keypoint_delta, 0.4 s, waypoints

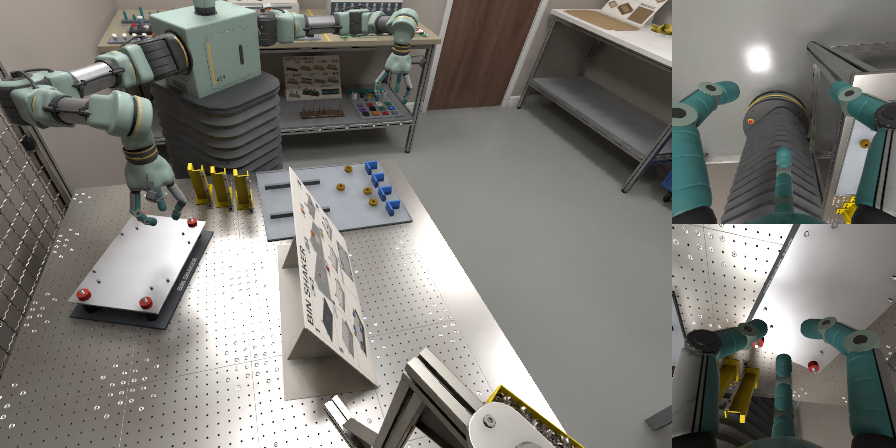R -357 587 628, 1 100 -1, -100 1 9, 38, tips 0 -27 147, 24 14 146, -24 13 147. L 248 588 1325, 1 100 0, 64 0 -77, 94, tips 0 55 146, 47 -27 147, -47 -27 147. Base. Camera 767, 4 69 72, 100 -6 0

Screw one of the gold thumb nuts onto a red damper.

R621486619504501509495500497t500500500i500500500m500500500 L500500500498500504503500497i501500500m500500499 B500500500
